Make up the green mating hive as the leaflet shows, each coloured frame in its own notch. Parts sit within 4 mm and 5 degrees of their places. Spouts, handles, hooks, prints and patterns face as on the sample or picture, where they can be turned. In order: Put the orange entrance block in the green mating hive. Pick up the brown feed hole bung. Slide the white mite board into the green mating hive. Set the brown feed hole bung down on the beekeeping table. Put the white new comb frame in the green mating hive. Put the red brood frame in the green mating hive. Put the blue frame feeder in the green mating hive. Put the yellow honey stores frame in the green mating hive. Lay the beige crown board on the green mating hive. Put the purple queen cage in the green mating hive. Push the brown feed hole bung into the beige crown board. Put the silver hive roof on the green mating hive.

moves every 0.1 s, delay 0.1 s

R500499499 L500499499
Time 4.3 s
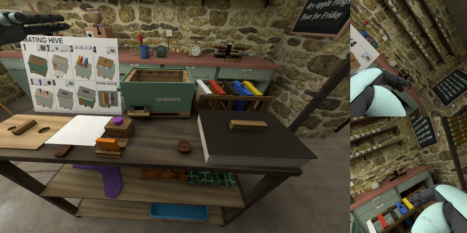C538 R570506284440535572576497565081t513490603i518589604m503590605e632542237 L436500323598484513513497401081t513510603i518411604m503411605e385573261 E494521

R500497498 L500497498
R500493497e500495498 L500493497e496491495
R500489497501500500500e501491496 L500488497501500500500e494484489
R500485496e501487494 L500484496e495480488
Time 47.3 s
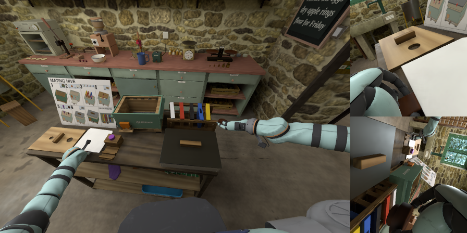C545 R560609349496557582400500496023t515522604i512576606m505538553e628547270 L355674343505587548599500490015t513480592i516443593m505463553e396613251 E494545

L499501498511500499500
L499499498508500499500
L500490499t504484492m500499500
L500480500
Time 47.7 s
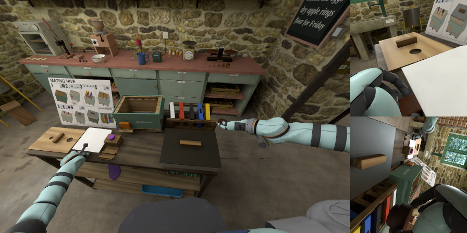C545 R560609349496558582400500496023t515522604i512576606m505538553e628547270 L356672342506582557599501489015t513480592i516443593m505463553e396614247 E494545

L499477500t503488494i500512493
Rt499517495i502480499 L500480498t503489495i500511494e493496494
L500488498t503487494i501513493e495497496
L500495499t502486493i502514492e498499499
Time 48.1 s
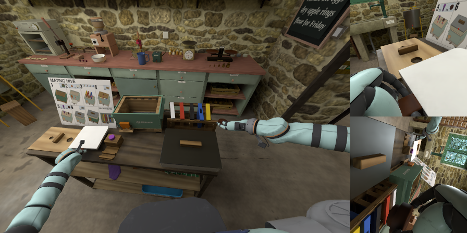C545 R560609349497557582400500496023t514522604i512576606m505538553e628547270 L356665342506582557599500490016t516481592i514443593m505462552e394613244 E494545

Lt501484492i503516491
hold
Lt501484493
hold
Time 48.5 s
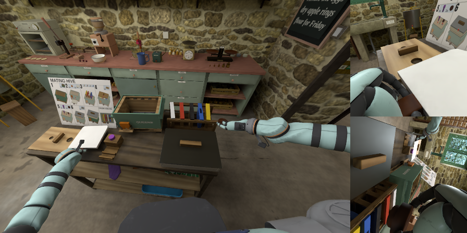C545 R560609349496558582400500496023t513522604i513576606m505538553e628547269 L356665343506582557599500490016t516481591i514443593m505462552e394613244 E494545

L501494498502500500500
L501487498
L503477498
L508467496
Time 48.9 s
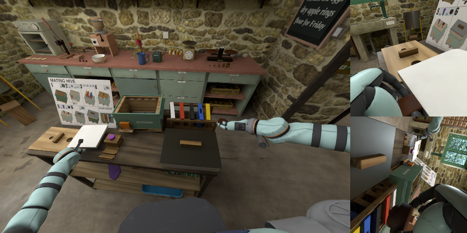C545 R560609349497558582400500496023t513522604i513576606m505538553e628547269 L356659342506581558599500490016t515481592i514443593m505462552e393613242 E494545

L518466492
L530471487500500501500e506507484
L539480483e512511482
L544490480501500501500e519515481
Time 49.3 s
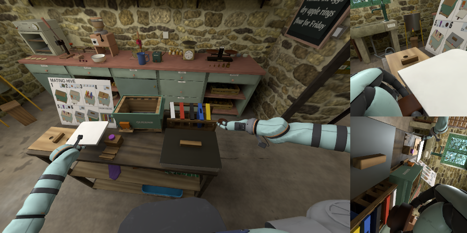C545 R560609349497558582400500496023t513522604i513576606m505538553e628547269 L366648338505581558599501490016t515481592i514443593m505462552e394615237 E494545

L548497479501500501500e524516481
L548499480500500501500e527515483
L548499480500500501500e529514485
L549500481500500501500e530513485
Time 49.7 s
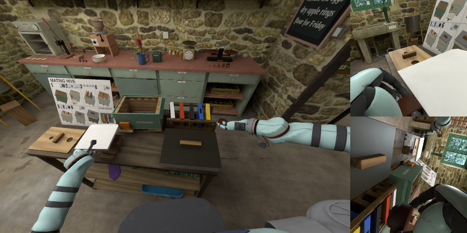C545 R560609349496557582400500496023t513522604i513576606m505538553e628547270 L389647329503582558599503490016t515481592i514443593m505462552e407623227 E494545

L550500484500500501500e531511488
L551500486501500502500e531510492
L551500490501500502500e532509495
L551500495500500501500e527507503
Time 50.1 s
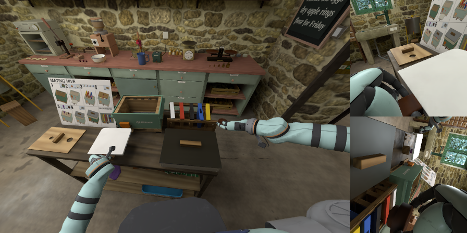C545 R560609349496557582400500496023t513522604i513576606m505538553e628547270 L411647323500582557599506491016t515481592i514443593m505462552e421627224 E494545

L551502499500500502500e521504509
L547507502500500502500e522503511
L538514504500501501500e520503509
L525524502t500484492e511501505
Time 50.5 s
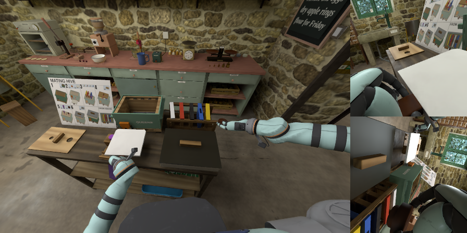C545 R560609349496557582400500496023t513522604i513576606m505538553e628547270 L431651324498582557599509490016t515481592i514443593m505462552e431629227 E494545

L513530501501500500500e503500504
L504531501e498500504
L500526506e497500509
L499515515
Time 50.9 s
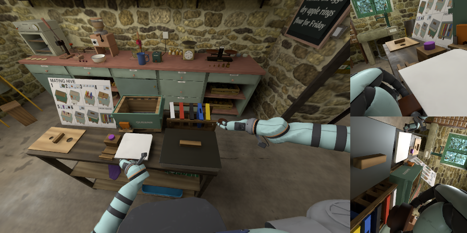C545 R560609349496557582400500496023t513522604i513576606m505538553e628547270 L435665326497582557599510491016t514480591i514443593m505462552e431629230 E494545

L499506520
L500502519
L500499512
L499497504
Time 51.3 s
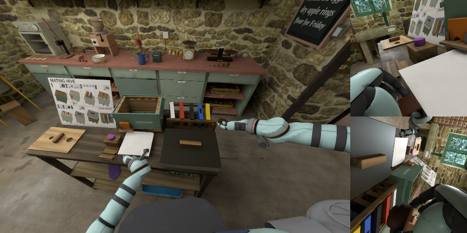C545 R560609349496558582400500496023t513522604i513576606m505538553e628547269 L435668334497582557599510491016t514480592i514443593m505462552e432629238 E494545

hold
hold
hold
hold
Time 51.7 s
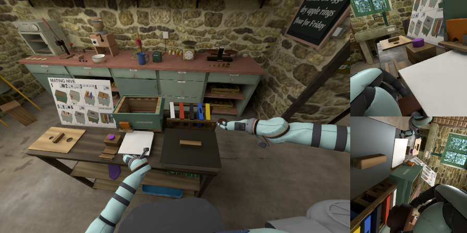C545 R560609349496557582400500496023t513522604i513576606m505538553e628547270 L435667334498582557599510491016t514480592i514443593m505462552e432629238 E494545

hold
L499499500
hold
hold
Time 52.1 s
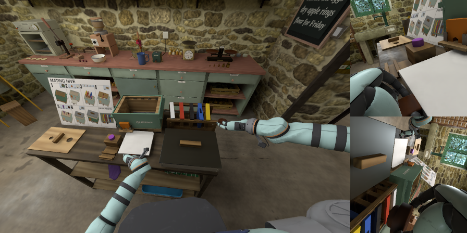C545 R560609349496558582400500496023t513522604i513576606m505538553e628547270 L435668335497582557599510491016t514480592i514443593m505462552e432629238 E494545

hold
L499497501501499499500
L499497504501498498500
L500497506
L500498507500498499500
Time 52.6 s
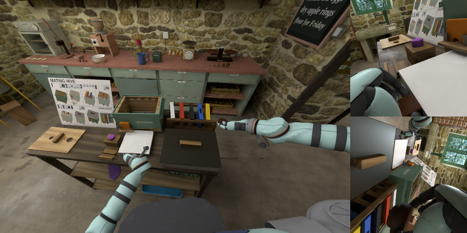C545 R560609349496558582400500496023t513522604i513576606m505538553e628547270 L435667337498582557599508492016t514480592i514443593m505462552e433628240 E494545

L499498506
L499497505501500500500
L499498502
hold
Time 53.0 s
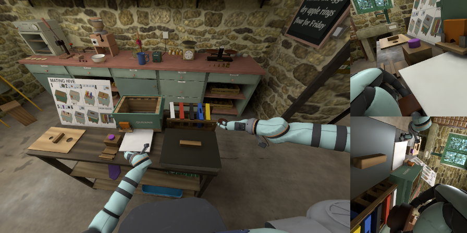C545 R560609349496558582400500496023t513522604i513576606m505538553e628547269 L435667339497582557599508493016t514480592i514443593m505462552e434628243 E494545

hold
L499498505
L500498513e499496516
Rt502518494 L500498521e499494523
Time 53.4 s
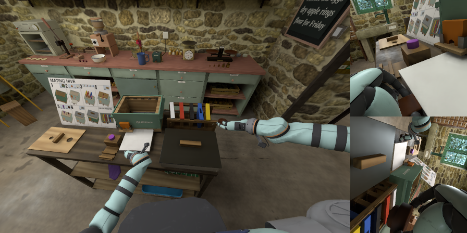C545 R560609349496557582400500496023t513522604i513576606m505538553e628547270 L435667343497582557599508493016t514480591i514443593m505462552e434627247 E494545

L500498527
L500498529501500499500
L500497528
L500497528
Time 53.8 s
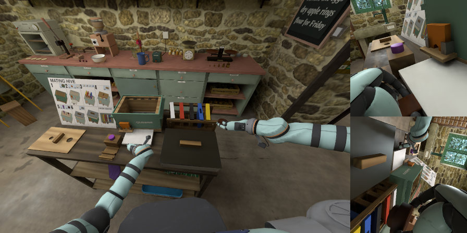C545 R560610349496558582400500496023t513522604i513576606m505538553e628547269 L435668354498582557600507494016t514480591i514443593m505462552e435625256 E494545

L500497528501501500500
L500497528
L500497526
L500498520501500499500
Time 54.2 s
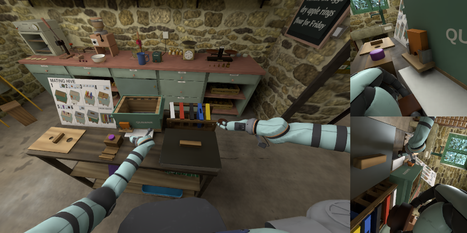C545 R560609349496558582400500496023t513522604i513576606m505538553e628547269 L436667368498582557599507493016t514480591i514443593m505462552e438616272 E494545

L499498512
L499497505
R499498498
hold
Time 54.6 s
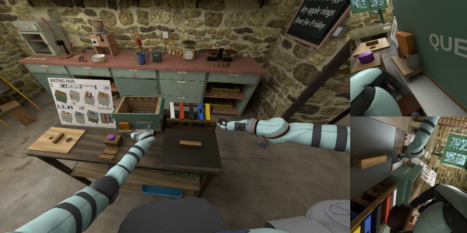C545 R560609349496558582400500496023t513522604i513576606m505538553e628547269 L436667372499582557600507493016t514480591i514443593m505462552e439613276 E494545

hold
hold
hold
L499498499500500500500t500492497i502509496
L499497498t501500500i500501500
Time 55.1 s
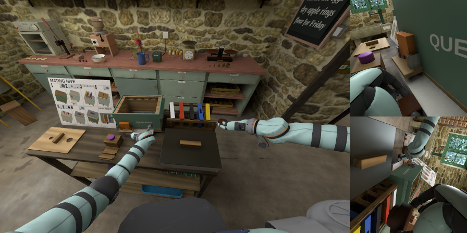C545 R560610349496558582400500496023t513522604i513576606m505538553e628547269 L435667372499582557600507493016t514480592i514443593m505462552e439613276 E494545

L499495498t500501500i500499500
L499493498t500502500i500498500
L500492496t499503499i500498499e496503497
L502492492i500498499e496506493
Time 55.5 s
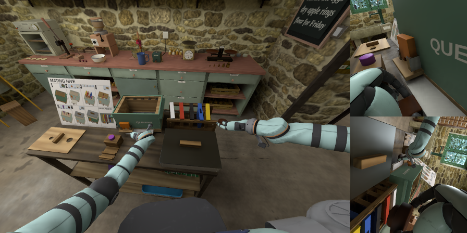C545 R560609349496557582400500496023t513522604i513576606m505538553e628547269 L436665371499582557600507493019t514483592i514441593m505462552e438614275 E494545

L506496482t499505499i499494499m500501503e499511483
L511499474t499503500m500502506e502515476
L512501472t500501500i500497499m500501507e504514475
L510504475m500500506e504511480
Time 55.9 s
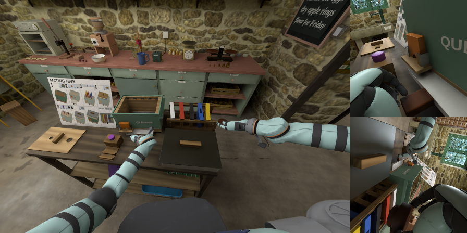C545 R560609349496558582400500496023t513522604i513576606m505538553e628546269 L439664363499582557600506493025t513486591i513435592m505464557e438618269 E494545

L506507487m500500504
L502510499
L500507510
L500502518m500500501
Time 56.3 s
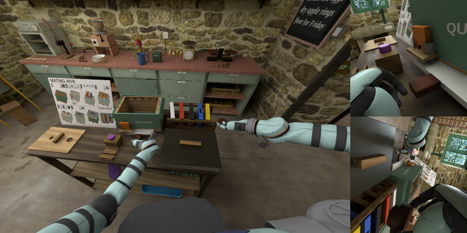C545 R560609349496557582400500496023t513522604i513576606m505538553e628547270 L442668361498582557600507493024t514486591i514435592m505464562e440620266 E494545

L500499520
L499498519
L499498514
L500498508
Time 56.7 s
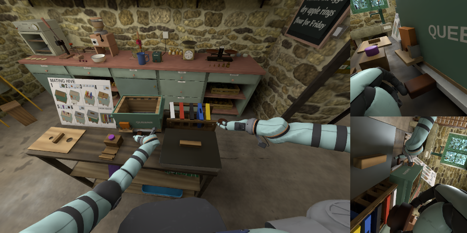C545 R560609349496558582400500496023t513522604i513576606m505538553e628547269 L442669369498582557600507493024t514486591i514436591m505464562e442614275 E494545

L499498504
L499498501
hold
hold
L499496492
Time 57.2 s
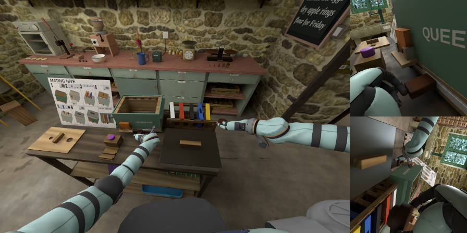C545 R560609349496558582400500496023t513522604i513576606m505538553e628547269 L442669370499582557600507493024t514486591i514436591m505464562e442613277 E494545

L499492485
L499483482
L499475482
L498476485e495509485
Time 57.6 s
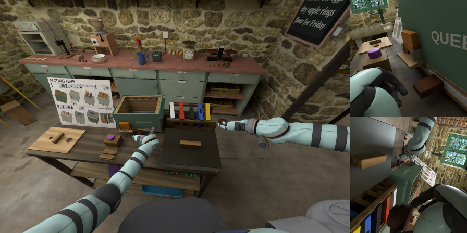C545 R560609349496558582400500496023t513522604i513576606m505538553e628547269 L442663365499582557600506493024t514486591i514436591m505464562e441619267 E494545

L498482490
L499490496
hold
hold
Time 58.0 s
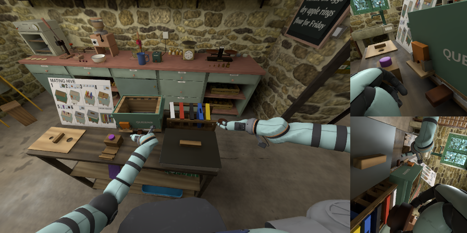C545 R560609349496557582400500496023t513522604i513576606m505538553e628547270 L442657361499582557600506493024t514486591i514436591m505464562e440621265 E494545

hold
R492500497 L495492496
R482502496 L490485494
R470505494 L483477493
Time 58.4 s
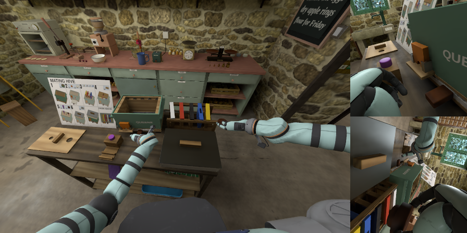C545 R558610349496558582400499496023t513522604i513576606m505538553e627547270 L441656361499582557600507493024t514486591i514436591m505464562e439621264 E494545

R460509493501500500500 L478468491
R454511493 L474462489
R450512492 L471460488e487503493
R449512491 L471459487e485501496
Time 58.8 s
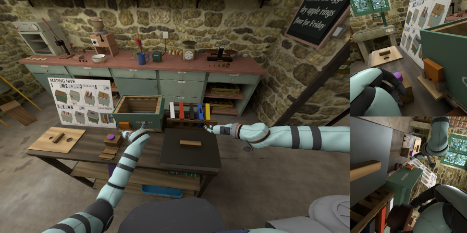C545 R542614347496557582400499496023t513522604i513576606m505538553e623553281 L433643357499582557600506493024t514486591i514436591m505464562e436623260 E494545

R449511490501500501500 L471458487e481498499
R449511490 L471458487e477496503
R449512491e465531530 L471459488e472493506
R450512491501500500500e461530527 L473462489e476493507
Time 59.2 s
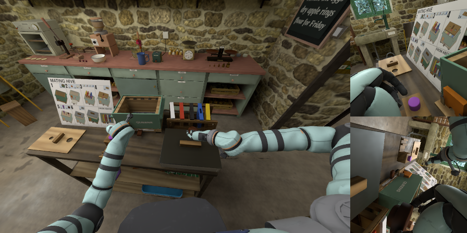C545 R517621343496556583400499496023t513522604i513576606m505538553e607570299 L418623351499582557600506493024t514486591i514436591m505464562e424622260 E494545

R450511492 L476465490e486494507
R450512492 L483474492e494496505
R450512491501500501500 L489482494
R451513491 L495490496
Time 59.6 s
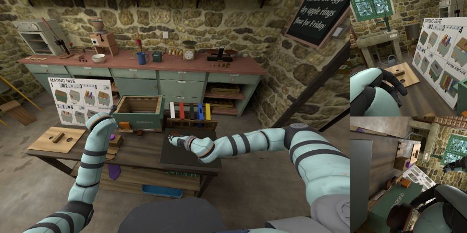C545 R495627340496555583400499496023t513522604i513576606m505538553e588584307 L410610347499582557600506493024t514486591i514436591m505464562e421620262 E494545

R453515491
R455521492e455524500
R458528493501500501500e457523496
R466535494
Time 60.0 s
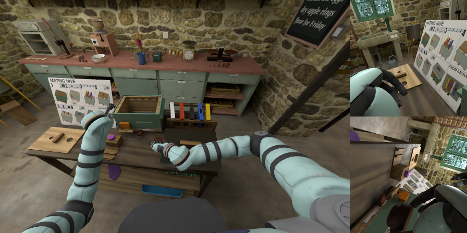C545 R474636336496554584400498497023t513522604i513576606m505538553e567595307 L409609347499582557600507493024t514486591i514436591m505464562e421620262 E494545

R474541495t500518494i502479499
R483543496
R492541497e482516486
R498531499e489510490
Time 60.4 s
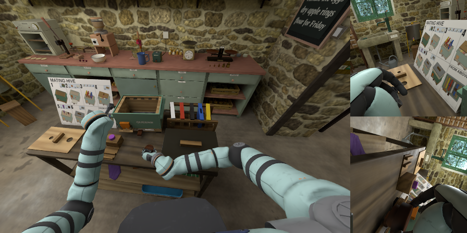C545 R464652335496554584400498497023t513522604i514576606m505538553e558603301 L409609347499582557600506493024t514486591i514436591m505464562e421620262 E494545

R501521499e494507493
R502510499
hold
hold
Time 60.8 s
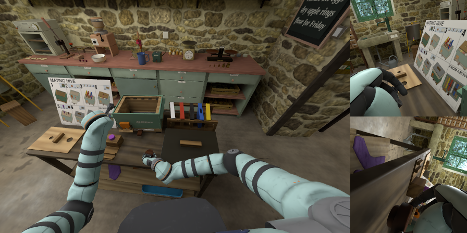C545 R463662334496554584400498497023t512522604i514576606m505538553e554607298 L409609347499582557600506493024t514486591i514436591m505464562e421620262 E494545

Rt503518494
hold
hold
R501499500 L501498499
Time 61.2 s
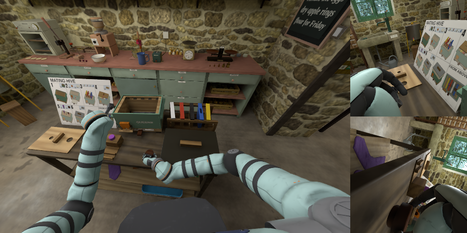C545 R463662334496554584400498497023t513522604i514576606m505538553e555607298 L409609347499582557600506493024t514486591i514436591m505464562e421620262 E494545

R502499500 L502498499
hold
hold
hold
R501501500
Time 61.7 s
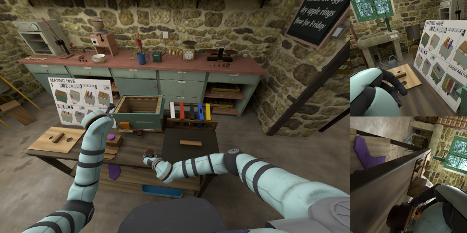C545 R463662335496554584400498497023t513522604i514576606m505538553e555607298 L409608347499582557600506493024t514486591i514436591m505464562e421620262 E494545

R501505500
R500507499t503518494i499480499
R500507499
R501507499500500501500
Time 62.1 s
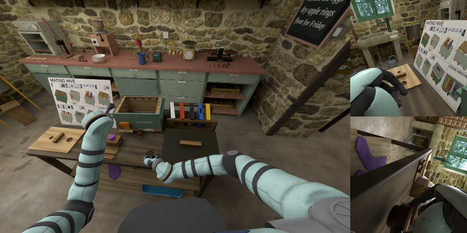C545 R463665335496554584400498497023t514522604i513576606m505538553e554607297 L409609347499582557600506493024t514486591i514436591m505464562e421620262 E494545

R501506499
R501503499
hold
L501498499
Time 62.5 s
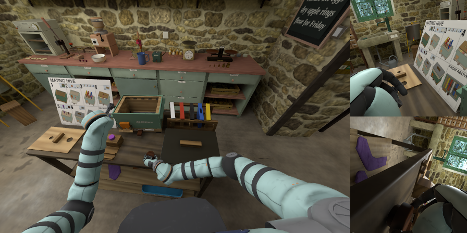C545 R463668335495554584400497497023t515522603i511576606m505538553e553609296 L409608347499582557600506493024t514486591i514436591m505464562e421620262 E494545

hold
Rt500514496i502485500
Rt500505499i501495501
Rt500499500i500501500
hold
Rt500498500i499501500
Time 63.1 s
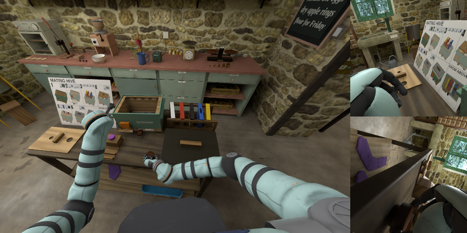C545 R463668335495554584400497497025t515520604i512578606m505538553e553609296 L409608347499582557600506493024t514486591i514436591m505464562e421620262 E494545

Rt500498500i499502500
Rt500492500i500505499m500500501
Rt499486501i501506499m500499505
Rt499484501m500500505
